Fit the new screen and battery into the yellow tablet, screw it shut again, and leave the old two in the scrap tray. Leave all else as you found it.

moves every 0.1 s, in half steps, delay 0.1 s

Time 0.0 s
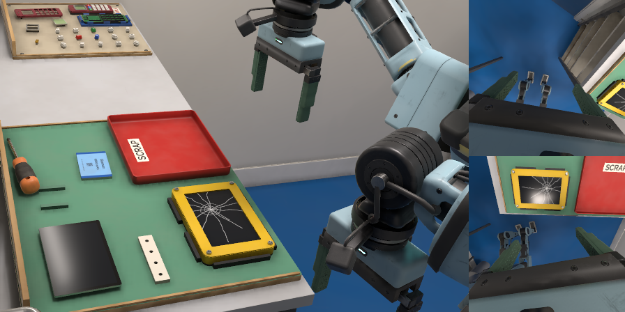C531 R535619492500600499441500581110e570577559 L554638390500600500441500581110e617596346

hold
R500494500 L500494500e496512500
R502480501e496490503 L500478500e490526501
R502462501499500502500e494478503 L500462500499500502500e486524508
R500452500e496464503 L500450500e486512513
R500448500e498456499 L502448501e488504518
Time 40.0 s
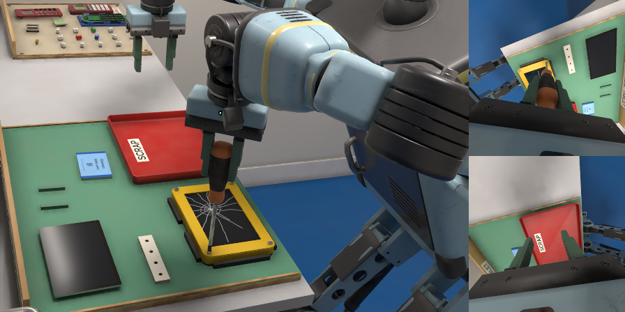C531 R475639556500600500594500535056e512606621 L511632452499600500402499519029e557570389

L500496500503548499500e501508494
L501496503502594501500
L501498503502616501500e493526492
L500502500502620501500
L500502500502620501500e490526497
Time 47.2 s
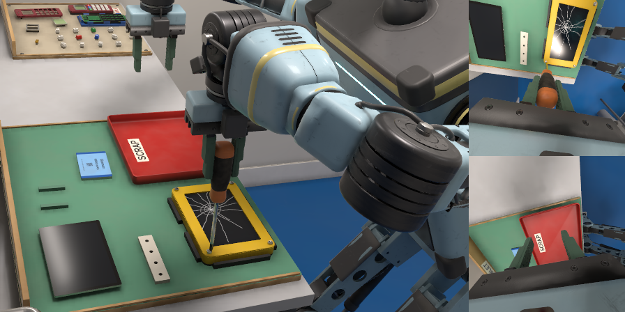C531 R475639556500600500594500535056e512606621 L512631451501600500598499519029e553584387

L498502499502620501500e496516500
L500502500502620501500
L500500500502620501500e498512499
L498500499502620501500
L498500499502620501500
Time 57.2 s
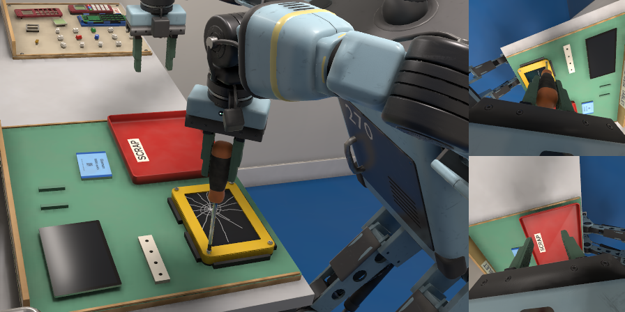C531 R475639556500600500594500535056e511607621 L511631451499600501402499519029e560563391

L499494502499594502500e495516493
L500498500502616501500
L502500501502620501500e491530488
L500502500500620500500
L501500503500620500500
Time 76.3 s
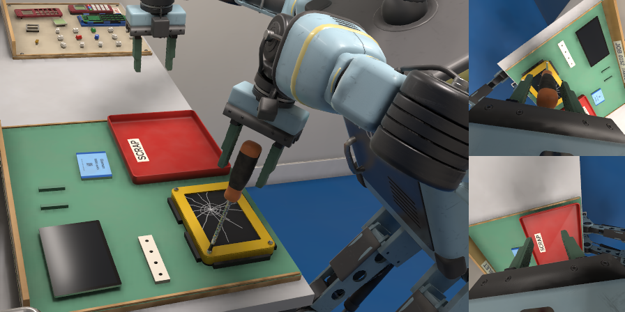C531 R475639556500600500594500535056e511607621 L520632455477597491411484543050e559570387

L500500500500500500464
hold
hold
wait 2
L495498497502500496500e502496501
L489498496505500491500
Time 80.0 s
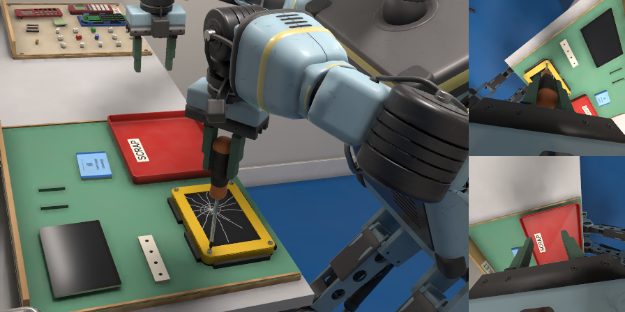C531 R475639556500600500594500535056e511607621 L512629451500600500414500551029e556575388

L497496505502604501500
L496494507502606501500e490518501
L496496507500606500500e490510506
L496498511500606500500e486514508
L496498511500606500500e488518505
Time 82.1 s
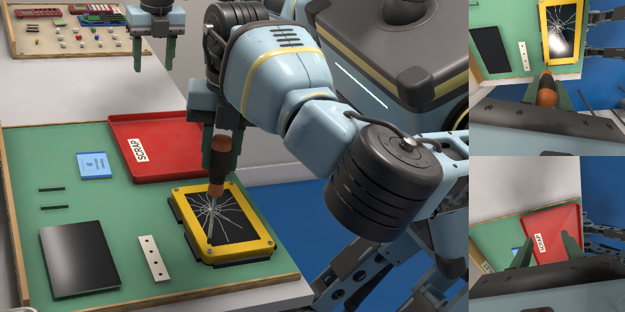C531 R475639556500600500594500535056e511607621 L511629453499600499600501506029e550588388

L502510496
L502514501500508500500
L502510501500542500500
L501504498500578500500e498512499
L499504497500598500500
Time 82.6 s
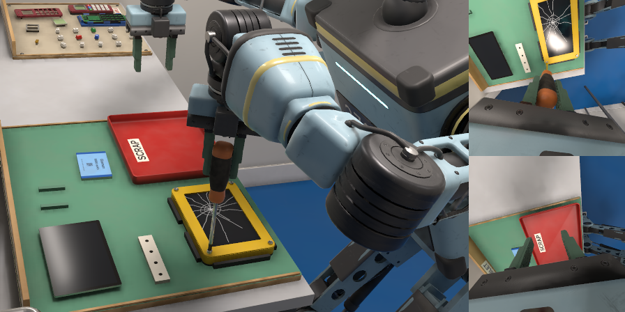C531 R475639556500600500594500535056e511607621 L512631452499600499599501485029e551590387

L499502497500602500500e498512499
L501502498500602500500
L501502498500600500500e502508496
L499502497500600500500e504494497
L498502499500602500500e505490496
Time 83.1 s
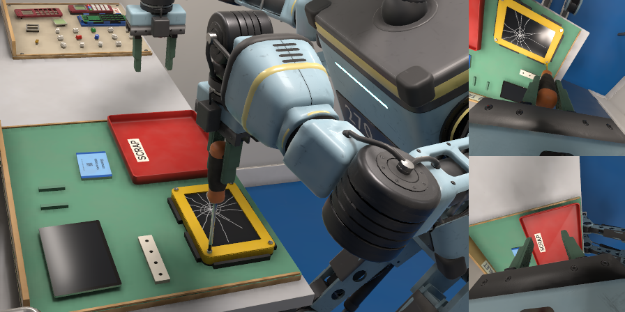C531 R475638556500600500594500535056e511607621 L512631452499600500545500411029e551593387

L498502499500600500500e505496496
Re502494501 L498502499501600503500
L499502497502602501500
L501506498500586500500e498510499
L500504500500512500500e506472497
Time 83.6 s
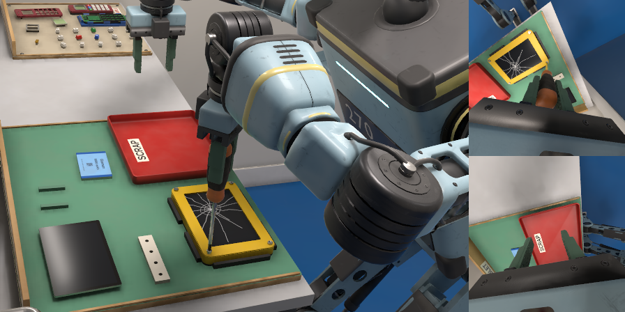C531 R475639556500600500594500535056e511607621 L512631451499600501456500410029e551593386

L499504502500432500500
L499504502500392500500e504478500
L499504502500382500500
L499504502500380500500e503480504
L499502502498380499500
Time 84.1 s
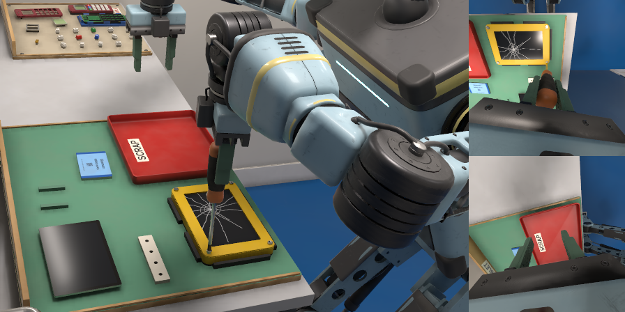C531 R475639556500600500594500535056e512607621 L512631452499600500525501403029e553588386

L499502502498380499500e503480504
L499502502498380499500
L500502500498380499500e504476505
L500502500498386499500
L500502500498424499500
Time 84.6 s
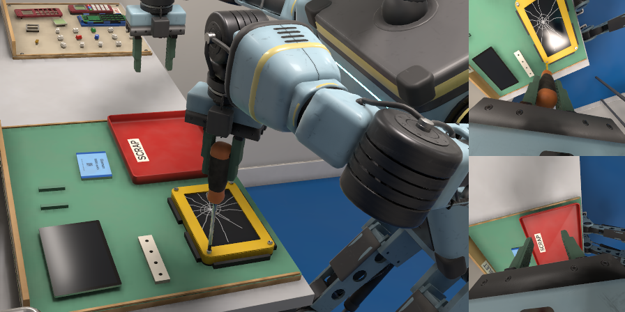C531 R475639556500600500594500535056e511607621 L511631452499600499598500479029e553582387

L500502500500470500500
hold
hold
L500502500498460499500
L500502500498424499500e503484504
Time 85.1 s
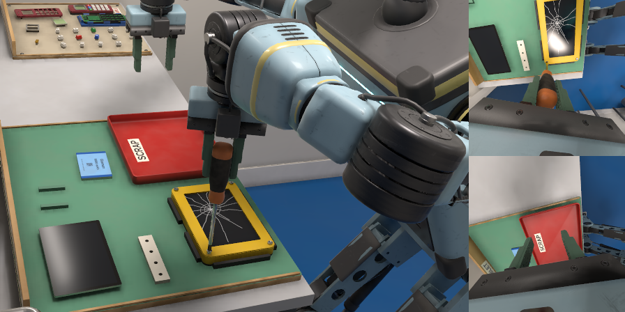C531 R475639556500600500594500535056e511607621 L511631452500600499600500506029e554581387

L500502500500442500500
L500502500500478500500
hold
hold
L500502500501454498500
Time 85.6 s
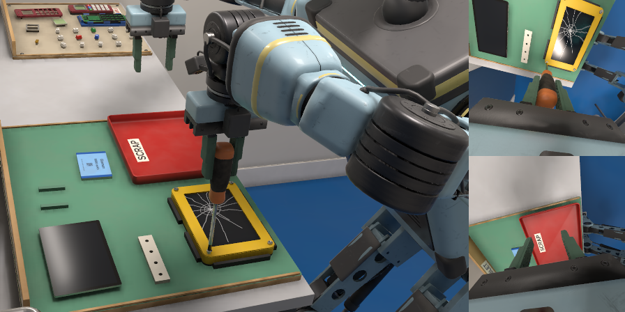C531 R475639556500600500594500535056e511607621 L511631452500600499592501540029e554578388

L500502500499404497500e504482505
L500502500498386499500
L500502500498384499500e506476506
L500502500500384500500
L500502500501384498500e509476505
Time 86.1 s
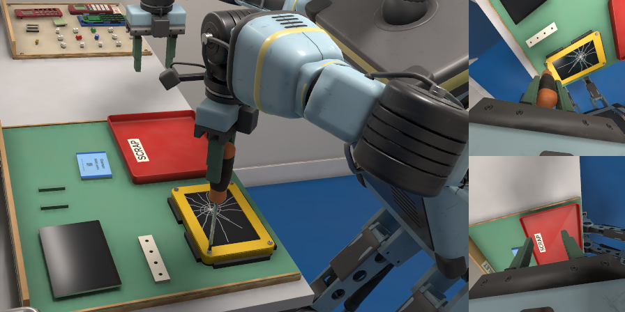C531 R475638556500600500594500535056e511607621 L511631452501600499527501596029e555574389

L500502500501384498500
L500502500500390500500e511474506
L502502501500432500500
hold
L499502502501496498500
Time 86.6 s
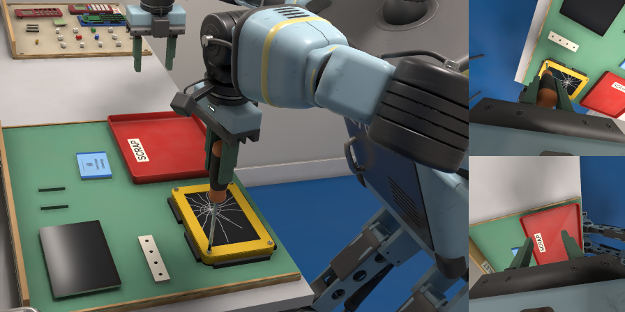C531 R475639556500600500594500535056e511607621 L511631451501600500445500584029e558568390

hold
hold
L501502498
L502502496
hold
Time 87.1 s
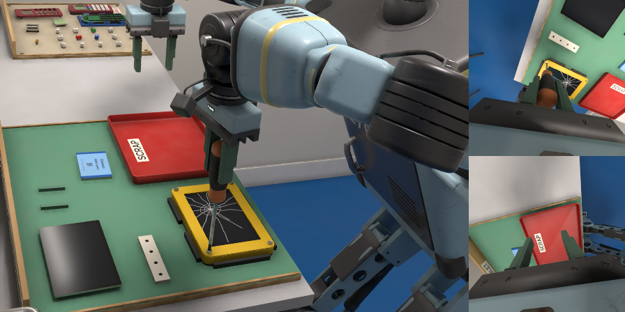C531 R475639556500600500594500535056e511607621 L511631451501600500444501583029e557568390

L501502498500502500500
hold
hold
L500500500498492499500
L500498500498482499500
L500494500500476500500
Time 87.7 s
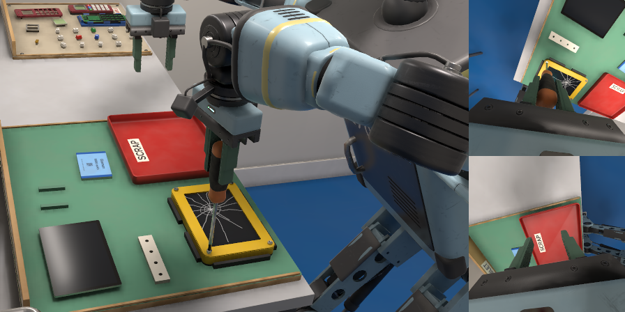C531 R475639556500600500594500535056e511607621 L511631451501600501442500582029e558568390

L500488500500474500500
L500482500500476500500
L499482502500486500500
L497486505500534500500e498498504
L495494513500588500500e485512506
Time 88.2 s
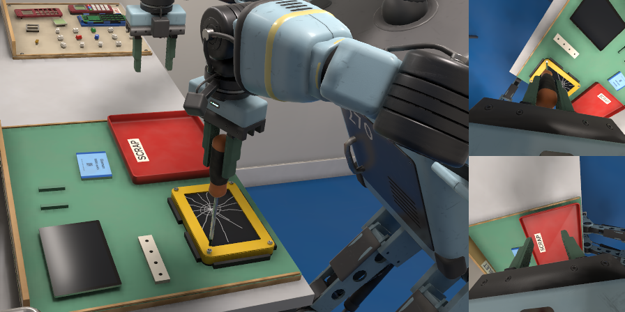C531 R475639556500600500594500535056e511607621 L511628451501600501427500568029e559566390

L492498523500612500500e476522510
L487500532502616501500e470524518
L482500541502616501500e464522528
L479500550499618502500
L479500555499616502500
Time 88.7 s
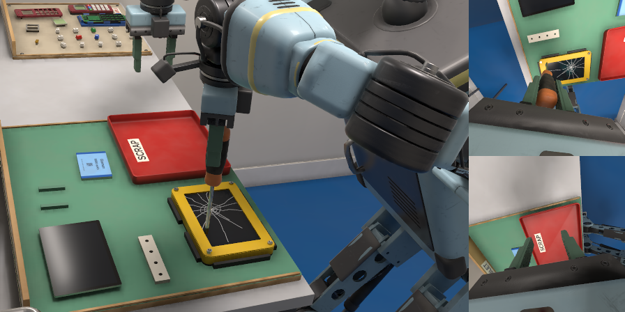C531 R475639556500600500594500535056e511607621 L508627458501600500515500599029e552571395

L477500558502618501500e459524546
L476502560503616499500e461520551
L476502560500618500500e465518552
L477502558499618502500e467522553
L478502557502616501500e471524548
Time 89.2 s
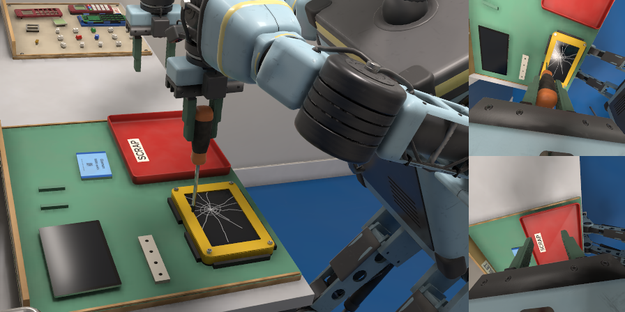C531 R475638556500600500594500535056e511607621 L502627474501600499595500532029e541577408

L481502551502616501500e476520544
L483502543502616501500e481516540
L485504535502618501500e485516533
L487506527500616500500e488518526
L491504516502616501500e492516514
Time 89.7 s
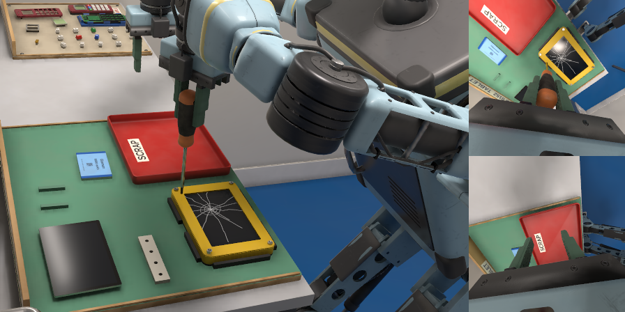C531 R475639556500600500594500535056e511607621 L498628487499600499572500431029e535582420

L498504508502610501500
L499502502502570501500
L500500500
hold
L500500500499500502500
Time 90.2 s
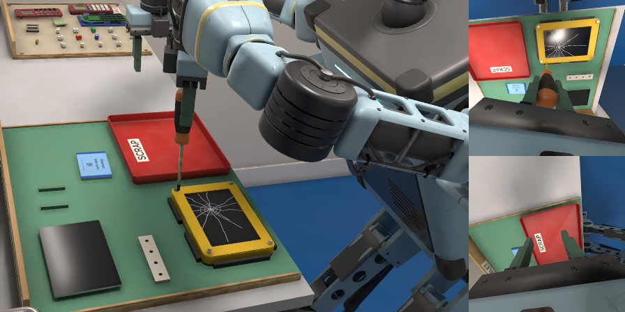C531 R475638556500600500594500535056e511608621 L497629489499600500507501400029e534586421

hold
hold
L497502514
L494504528
L495504527
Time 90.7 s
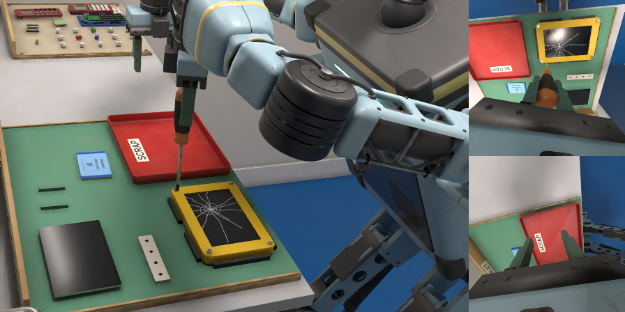C531 R475639556500600500594500535056e511608621 L496629490498600500507500400029e533586422

L495504513
L498510504
L500514500500492500500
L500510500500450500500
L500506500498406499500e503486504
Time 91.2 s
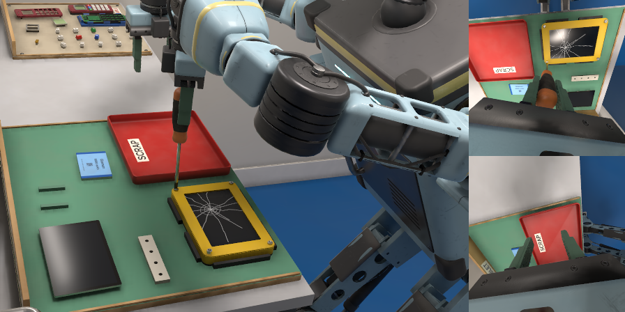C531 R475639556500600500594500535056e511608621 L496631494499600500509500400029e532587426

L500506500498384499500
L500504500498380499500
L500502500498378499500e501488507
L500502500498378499500
L498502499498380499500e505480503
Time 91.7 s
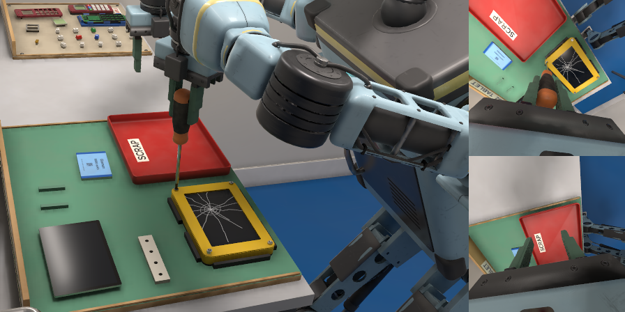C531 R475639556500600500594500535056e511607621 L495632494499600499589501454029e533584427

L498502499498380499500
L500502500498378499500e503484506
L500502500499380497500e504484505
L499502497499382497500
L501502498499380497500e505482503
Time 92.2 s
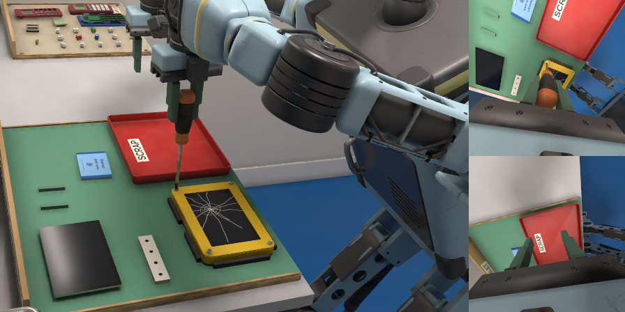C531 R475639556500600500594500535056e511607621 L495632494500600499580500560029e534579428

L501502498499380497500
L501502498499380497500e507478504
L501502498499380497500
L503502499499380497500e509474505
L502502501498382499500
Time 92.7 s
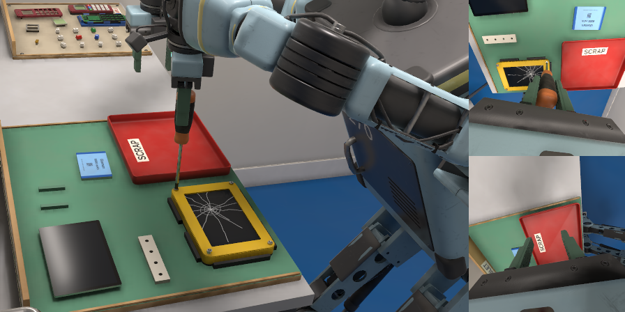C531 R475639556500600500594500535056e511607621 L495632494501600500480500598029e536574428

L502502501498382499500e511472508
L501502498501380498500
L501502498501388498500
L500502500500430500500e508482507
L501502503500476500500
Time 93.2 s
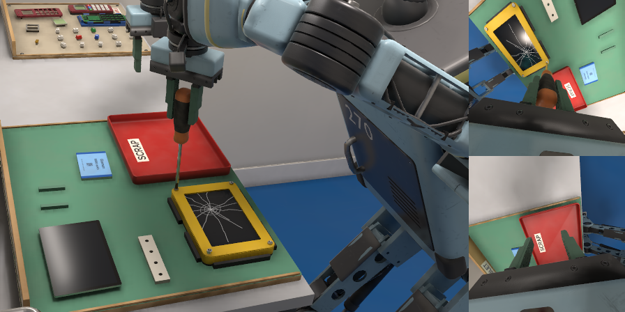C531 R475639556500600500594500535056e511607621 L495632493500600502404500527029e539567429

L499502502500496500500
hold
L500500500
L500494500
L500486500500510500500
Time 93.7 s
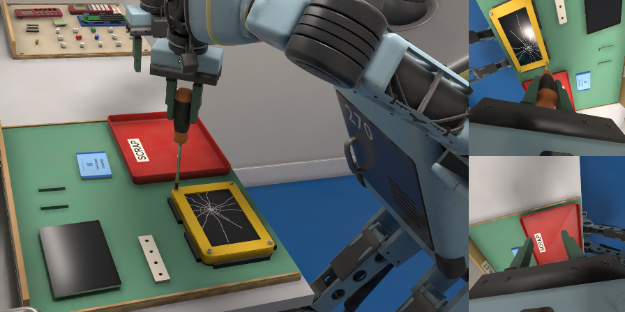C531 R475639556500600500594500535056e511607621 L495632493500600501401500516029e539566430

L500486500500550500500
L500494500500594500500e490522492
L497500501502616501500
L497500501502620501500e489526496
L499502502500620500500
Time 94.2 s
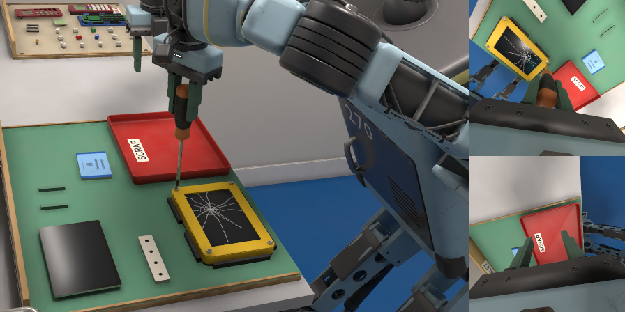C531 R475639556500600500594500535056e511607621 L495630494501600501427500568029e538570429

L501500503500620500500e491522500
L501500503502620501500
L501500503502620501500e494518499
L502502501500620500500
L501500503500620500500
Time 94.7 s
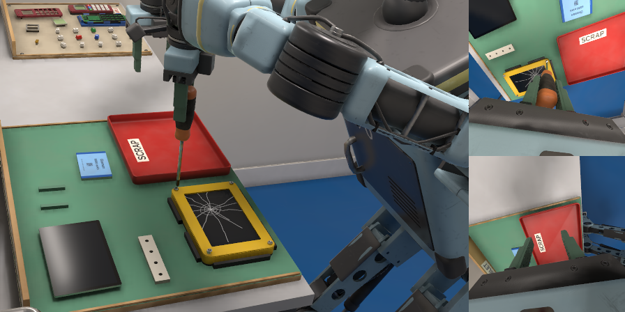C531 R475639556500600500594500535056e511607621 L495630494501600500529500596029e535576428

L502500501500620500500e494520499
L502500501502620501500
L502498501502620501500e497512496
L501500498500620500500
L501500498499620502500e497512496
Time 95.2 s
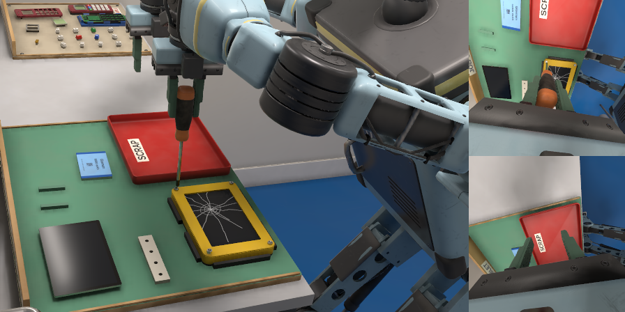C531 R475639556500600500594500535056e511607621 L495630494501600499597500526029e533581428

L502500501502620501500
L500500500502620501500e499510493
L501502498500620500500
L501500498500620500500
L500500500500620500500e498516495
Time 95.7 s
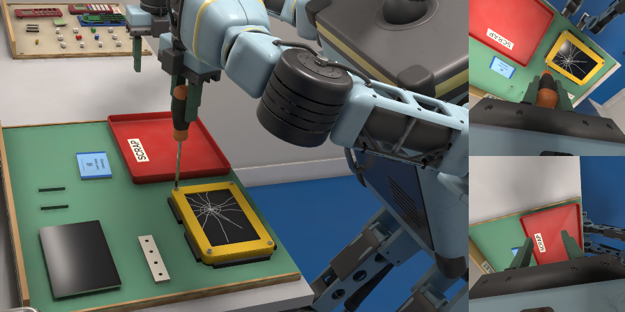C531 R475639556500600500594500535056e511607621 L496630494499600499557500418029e533585427

L498500499502618501500
L498498499502610501500e497510496
L501500498500572500500
L500498500500528500500
L500498500500506500500
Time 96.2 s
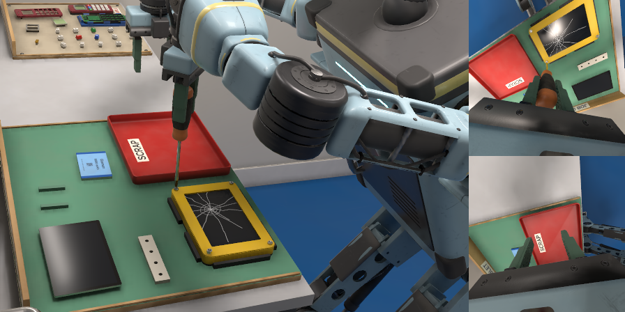C531 R475639556500600500594500535056e511607621 L495630494499600500464500407029e532588426

hold
hold
L500510500
L500516500500492500500
L501512498500452500500
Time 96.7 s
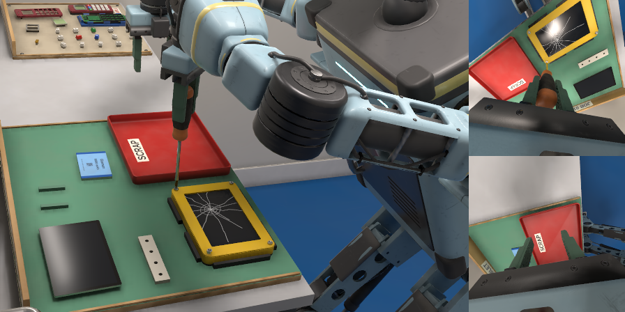C531 R475639556500600500594500535056e511607621 L495631494499600500462500408029e532589426

L500504500500410500500e501490498
L500504500498390499500
L500504500498384499500e501486507
L502504501498382499500
L500504500498380499500e503486504
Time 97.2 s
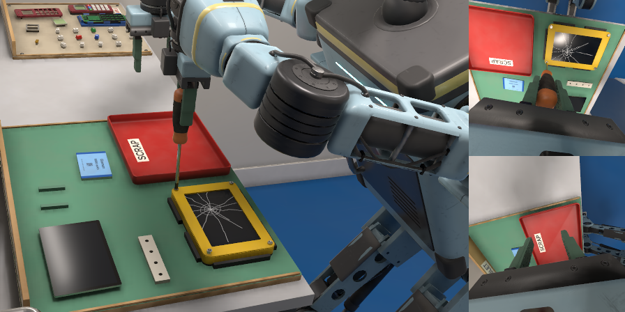C531 R475639556500600500594500535056e511607621 L496632494499600500537501407029e532587426

L500504500498380499500
L500504500498378499500e501482510
L500504500496378498500
L498504499499378497500
L499504497499380497500e502486505
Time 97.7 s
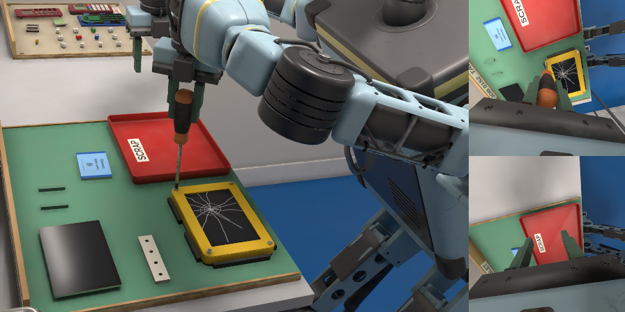C531 R475639556500600500594500535056e511608621 L495632494499600499600501492029e533583427

L499504497499378497500
L501504498498378499500e504480505
L501504498496378498500
L501504498499380497500e504480505
L499504497499380497500
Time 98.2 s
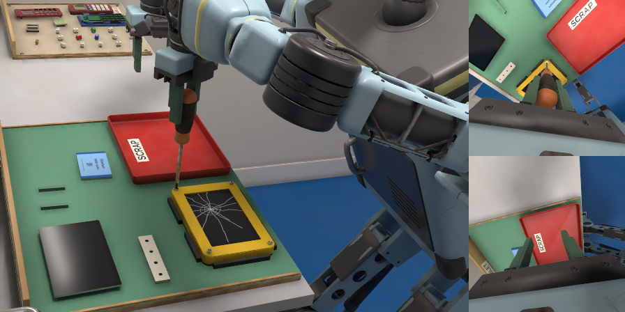C531 R475639556500600500594500535056e511607621 L495632494500600500550500587029e534579427

L501504498499378497500e507478504
L501504498499380497500
L501504498498378499500e510474503
L502504496499380497500
L501502498499382497500e511474506
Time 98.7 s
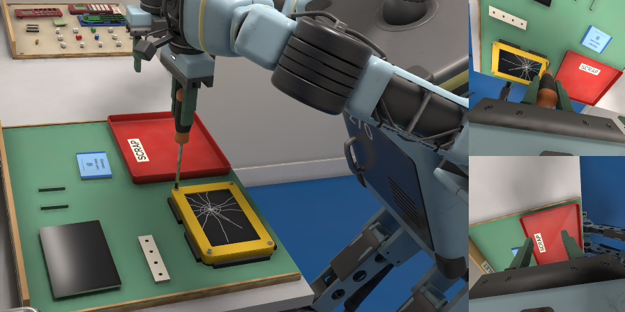C531 R475639556500600500594500535056e511607621 L495632494501600501443499582029e536573428

L503502499498384499500
L503502499498420499500
L501502498498468499500
hold
hold
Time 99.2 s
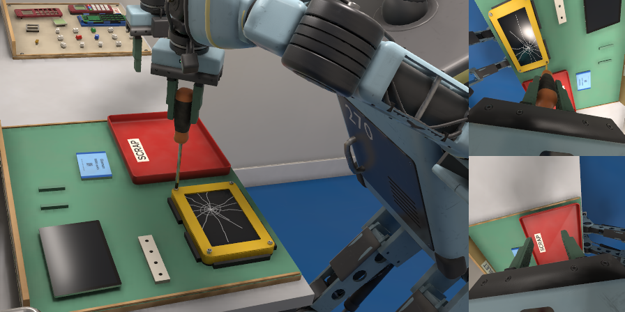C531 R475639556500600500594500535056e511607621 L495632493500600502401500516029e538568428

L500494500
L500488500498508499500
L500488500500550500500e497504501
L499494502502596501500e493516496
L497498501502616501500
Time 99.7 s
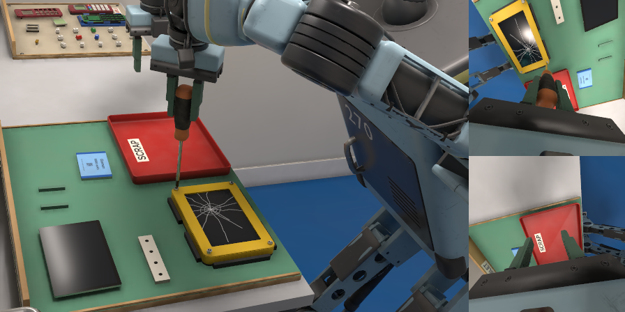C531 R475639556500600500594500535056e511607621 L495630493501600501405500531029e538568429

L499500502500618500500e489530496
L499500502500620500500e491522500
L501500503500620500500
L501500503502620501500
L502502501502620501500e495518497
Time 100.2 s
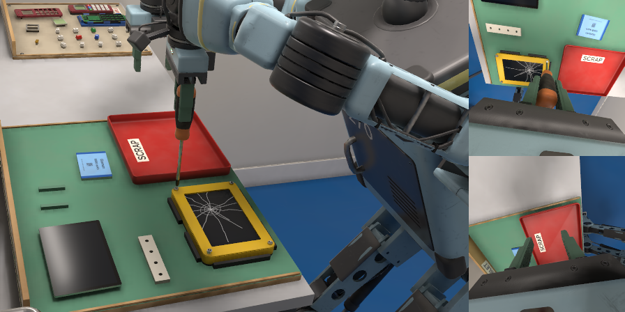C531 R475638556500600500594500535056e511607621 L495630494501600500485500599029e535575428

L500500500500620500500
L502500501500620500500
L502500501500620500500e495520497
L502500501502620501500
L502500501502620501500e496514500
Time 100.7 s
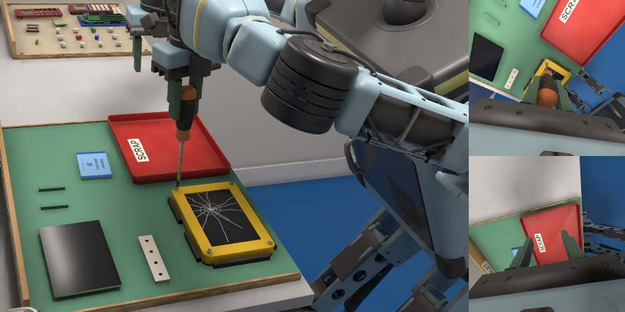C531 R475639556500600500594500535056e511607621 L495630494501600499583500556029e534581428

L502502501500620500500
L500498500499620502500e498508499
L500498500502620501500
L501500498502620501500
L501502498500618500500e498514495
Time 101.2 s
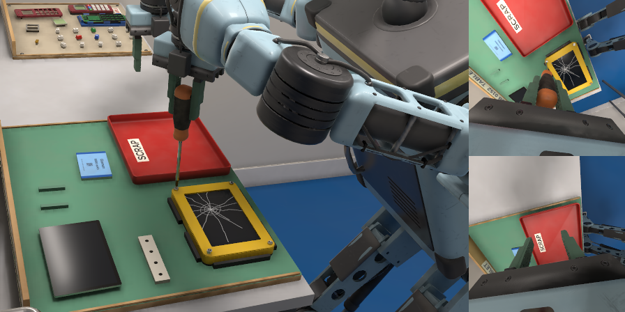C531 R475638556500600500594500535056e511607621 L496630494499600499586500450029e533584427

L501500498500618500500
L500500500500616500500e498510499
L500500500500614500500
L500498500502612501500e497506496
L500500500502576501500
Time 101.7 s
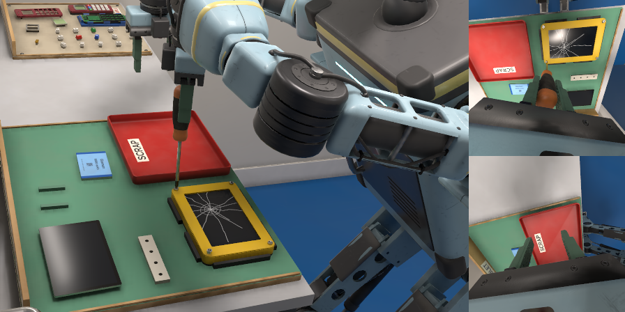C531 R475639556500600500594500535056e511607621 L496630494499600500496500400029e532588426

L499500497500532500500
hold
hold
L502508501500500500500
L502516501500492500500
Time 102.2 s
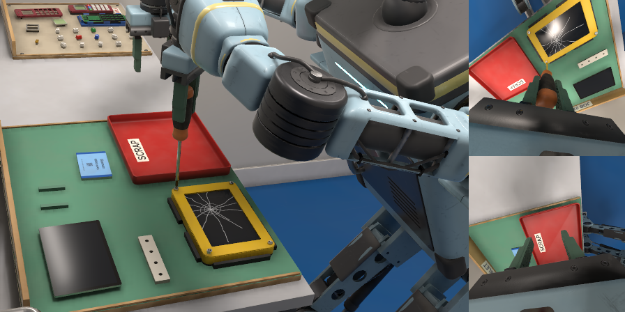C531 R475639556500600500594500535056e511607621 L496630494499600500462500407029e532589426

Re500500500 L500512500500452500500e504480497
L500506500500410500500e506466501
L500506500498386499500
L499504502498382499500e503482506
L499504502498380499500
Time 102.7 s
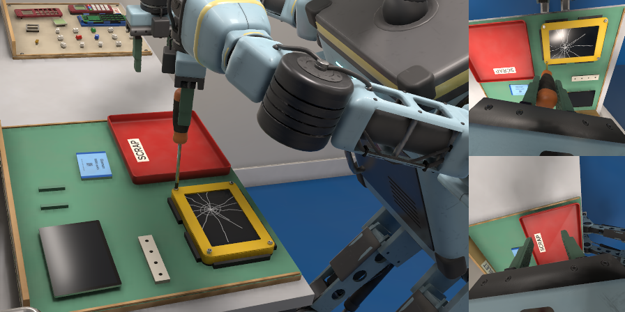C531 R475639556500600500594500535056e511607621 L496631494498600500506501400029e533585426

L500504500498378499500e504482505
L500504500498378499500
L500504500498380499500
L500504500498384499500
L498504499499388497500
